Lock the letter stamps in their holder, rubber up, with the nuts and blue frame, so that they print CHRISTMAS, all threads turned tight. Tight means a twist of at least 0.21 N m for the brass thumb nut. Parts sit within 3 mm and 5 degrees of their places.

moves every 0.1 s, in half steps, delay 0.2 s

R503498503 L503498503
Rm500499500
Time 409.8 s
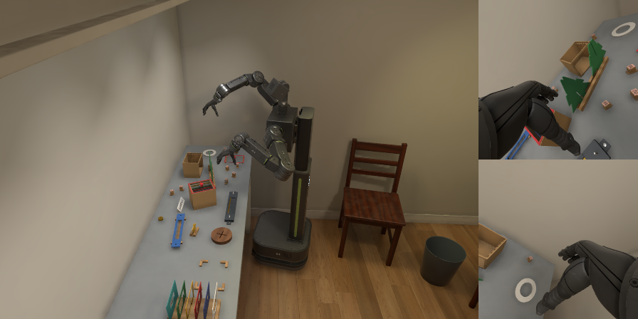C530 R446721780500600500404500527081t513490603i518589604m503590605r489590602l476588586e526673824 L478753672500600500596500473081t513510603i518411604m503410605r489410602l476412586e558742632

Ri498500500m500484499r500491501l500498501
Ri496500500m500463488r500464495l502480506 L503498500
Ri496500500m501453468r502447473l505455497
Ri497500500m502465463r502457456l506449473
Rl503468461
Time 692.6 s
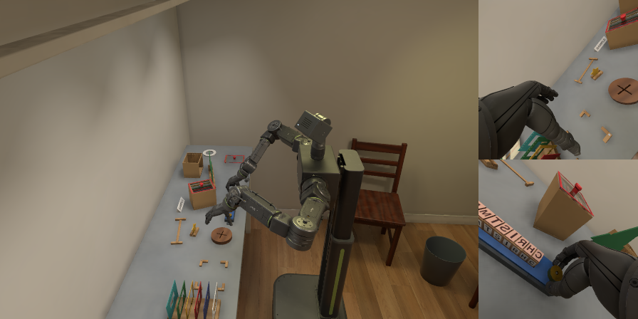C530 R486797660500600500401500511031t513518604i520561606m506562606r492534555l482532550e554717708 L476739523500600500596500472081t513510603i518411604m503410605r489410602l476412586e553701464

R501498501500502500500t500504500i500494499m500494499
R501498501500504500500
R501498501500506500500t500504500i500495500m500494500
R503500500500506500500t500504500i500501500m499500500
R503498500500506500500t500499500i499500500m500499500
R503500500500508500500t501511497i499494498m500493497r500500499l500501499
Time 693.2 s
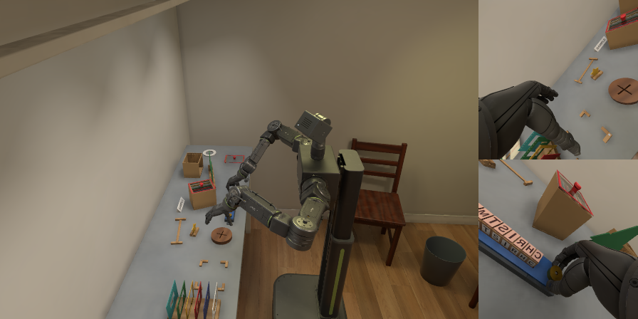C530 R486797660500600500401500513024t513521604i520557605m506557606r492534555l482532550e554717708 L476739523500600500596500472081t513510603i518411604m503410605r489410602l476412586e553701464

R501498501500510500500t502522493i498487497m500487495r500500497l501500498
R501500501500514500500t503530488i498484495m499484493l501500498
R503498500500520500500l501500498
R503498500500528500500t505530487i498484495m499484494r500500498l501500498
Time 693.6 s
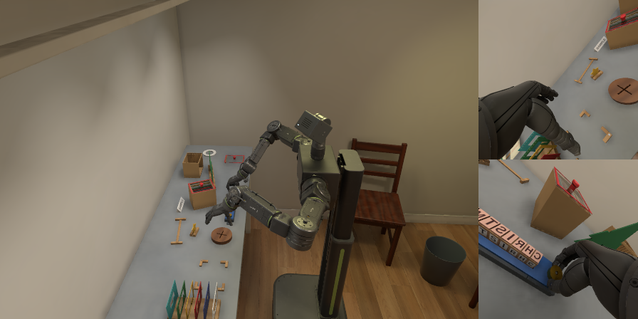C530 R486797660500600500401500517020t512523604i520556605m506556605r492534554l482533549e553718707 L476739523500600500596500472081t513510603i518411604m503410605r489410602l476412586e553701464

R503498503500534500500r500500498l500500498
R503498503500536500500m499484493r500500498l500500498e477504486
R503500503500536500500t507527488i498486495m499485493r500500498l500500498
R503500503500534500500t508524490i498488496m499486494r500500498
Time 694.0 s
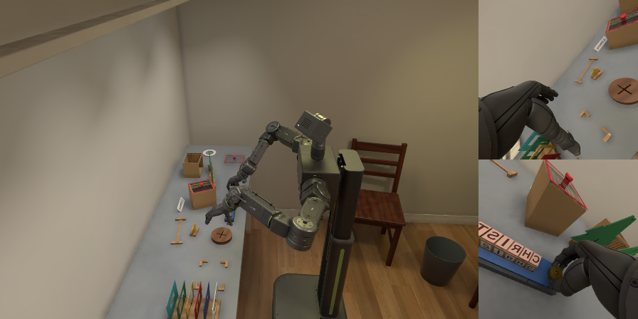C530 R486797660500600500405500531019t510524604i520555605m505556606r492534551l483533546e551719706 L476739523500600500596500472081t513510603i518411604m503410605r489410602l476412586e553701464

R504500504500526500500t509522492m500488495r500501498l500501499
Rt510521493i497490497r500501498l500501499
Rt511520493m500489495
Rt511519493i497491497r500501499l500501499
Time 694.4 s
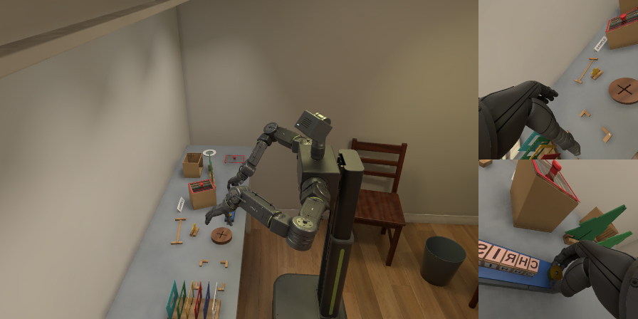C530 R486797660500600500412500548018t508524604i521554605m505556606r492534549l482533544e548720704 L476739523500600500596500472081t513510603i518411604m503410605r489410602l476412586e553701464

Rt511519494
Rt512519494m499489496r500501499
R504498501500506500500t512521493i497489497m499488496
R504498501500518500500i497489496m499488495l500501500
R504500501500526500500t512522492
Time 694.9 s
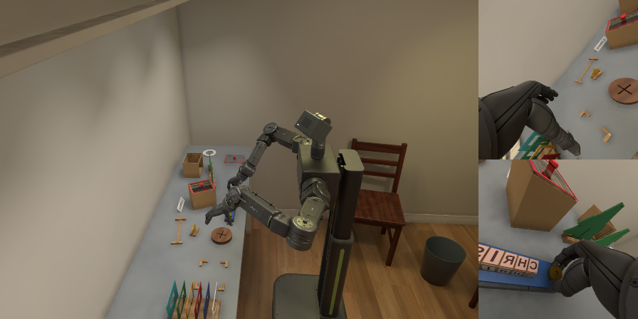C530 R486797660500600500413500550019t509524604i521555605m506556605r492535548l482534543e548720704 L476739523500600500596500472081t513510603i518411604m503410605r489410602l476412586e553701464

R504500501500532500500t512521492
R504498501500528500500t512521492
Rt511523491i497487496m499488495
Rt511525490i497486495m499487495
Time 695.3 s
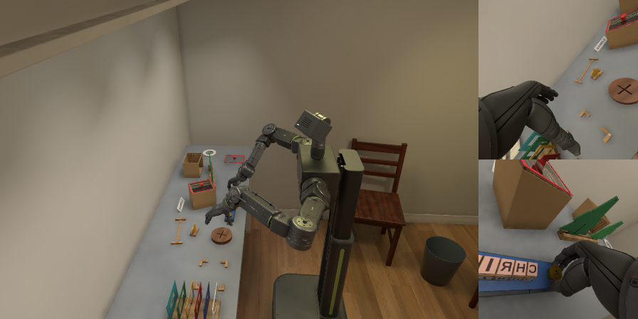C530 R486797660500600500421500561019t511524604i520556605m505555605r492536547l482535543e546721703 L476739523500600500596500472081t513510603i518411604m503410605r489410602l476412586e553701464

Ri497485495
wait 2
R503500500500514500500e484490490
R503500500500524500500e473482482
R503498500500530500500
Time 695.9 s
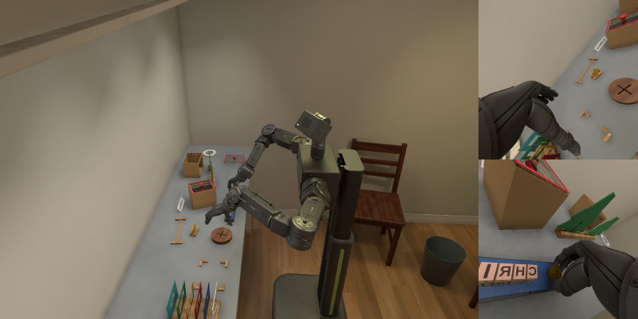C530 R486797660500600500424500565019t511524604i520556605m504555605r492536547l482535543e545721702 L476739523500600500596500472081t513510603i518411604m503410605r489410602l476412586e553701464

R503498500500532500500e464474474
R503498500500524500500
Rt513524490m500489495
hold
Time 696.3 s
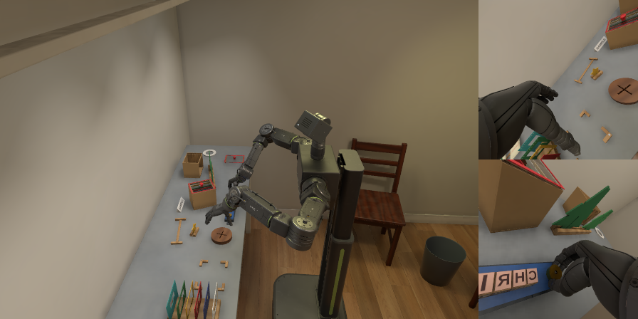C530 R486797660500600499432500573019t511524604i520556605m504555605r492536547l482535543e541718699 L476739523500600500596500472081t513510603i518411604m503410605r489410602l476412586e553701464

hold
Rt508523491
Rt504523491
R503500500t502512497i499492498m501494498
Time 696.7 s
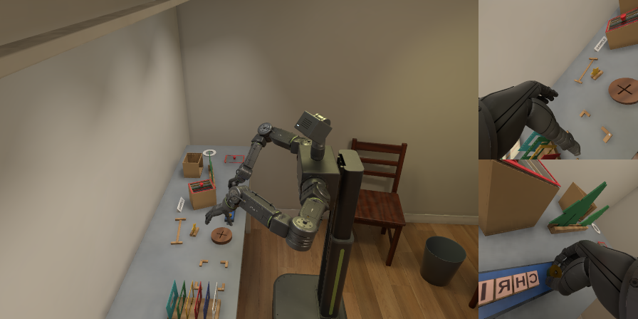C530 R486797660500600500438500578018t518525604i520556605m504555605r492536547l482535543e539717697 L476739523500600500596500472081t513510603i518411604m503410605r489410602l476412586e553702464

Rt499500500i500499500m500499500e491496495
Rt500499500i500501500m500501500
Rt501499500i499502500m500501500
Rt501498500i499502500m500501500
Rt501498500i499502500m500502500
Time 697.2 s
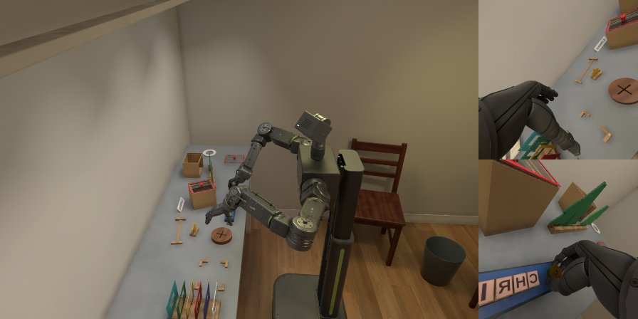C530 R486797660500600500438500578021t517523604i521557606m503556606r492536547l482535543e538716697 L476739523500600500596500472081t513510603i518411604m503410605r489410602l476412586e553702464

Rt498491500i500508500m500509500r500500501l500498502
Rt497486500i500515499m501516499r500498505l500499502
Rt496483500i500520499m502520499l501498504
Rt497487500i500513499m501512499r500499503l500500503
Ri500504500m501505500r500500502l500500502
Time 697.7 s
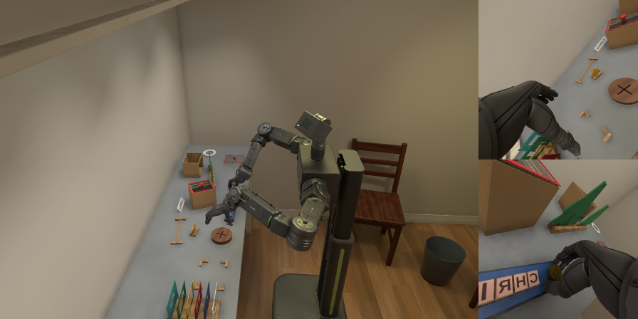C530 R486798660500600500438500579039t516515604i520567606m504565605r492535549l481534544e538716697 L476739523500600500596500472081t513510603i518411604m503410605r489410602l476412586e553702464

Ri500498500r500500502l500500501
Rt499499500l500500501
Rr500500502l500500501
Rl500500501
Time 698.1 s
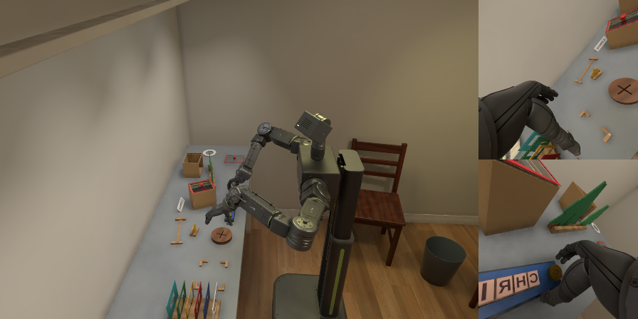C530 R486798660500600500438500579063t513502604i520577605m505577605r492534554l482534548e538716697 L476739523500600500596500472081t513510603i518411604m503410605r489410602l476412586e553702464

Rr500500502l501499502e493490493 Le499496501
R501488501
R501472501e499468499
R506448500e501452499 Le494502503
R508420497e504428493
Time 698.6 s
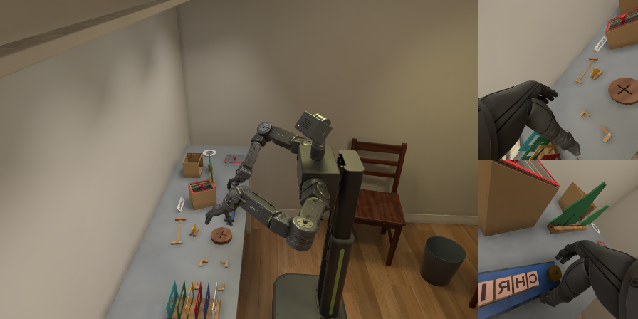C530 R486797660500600500438500579063t513502604i520577605m505577605r492534556l482533550e538715696 L476739523500600500596500472081t513510603i518411604m503410605r489410602l476412586e553701464

R520400488e510404490
R532386478e515388484
R547388471e518380473
R554402466e519384466
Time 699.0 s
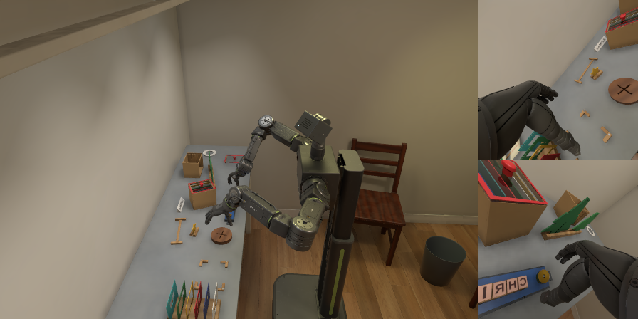C530 R487786660499600499438500579063t513502604i520577605m505577605r492534556l482533550e539704696 L476739523500600500596500472081t513510603i518411604m503410605r489410602l476412586e553702464

R554422469e519398463
R545442474e515424467
R534462482
hold
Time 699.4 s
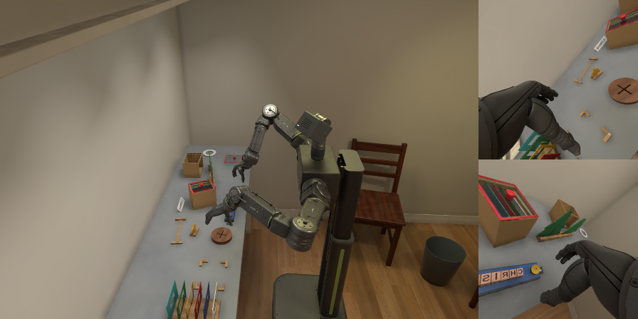C530 R496768654499600499438500578063t513502604i520577605m505577605r492534556l482533550e542685692 L476739523500600500596500472081t513510603i518411604m503410605r489410602l476412586e553702464

hold
hold
R503498500
hold
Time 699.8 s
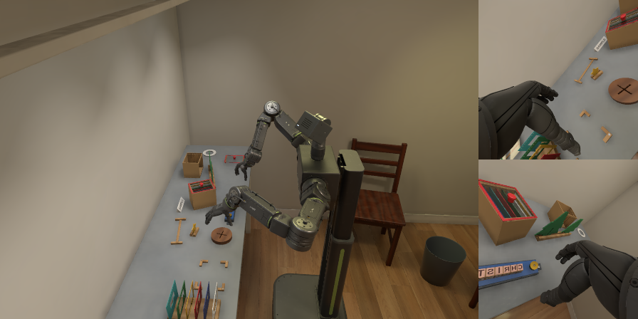C530 R499765652500600500438500579063t513502604i520577605m505577605r492534556l482533550e544679690 L476739523500600500596500472081t513510603i518411604m503410605r489410602l476412586e553702464

hold
hold
hold
hold
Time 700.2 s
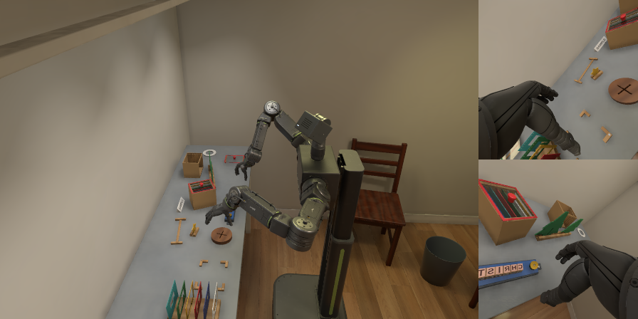C530 R499765652500600500438500579063t513502604i520577605m505577605r492534556l482533550e544679689 L476739523500600500596500472081t513510603i518411604m503410605r489410602l476412586e553702464

hold
hold
hold
hold
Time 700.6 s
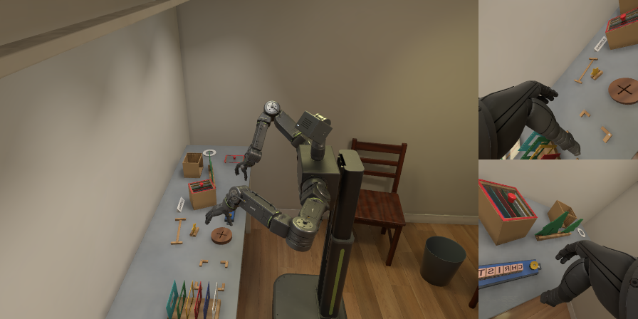C530 R499765652500600500438500579063t513502604i520577605m505577605r492534556l482533550e544679689 L476739523500600500596500472081t513510603i518411604m503410605r489410602l476412586e553702464

done
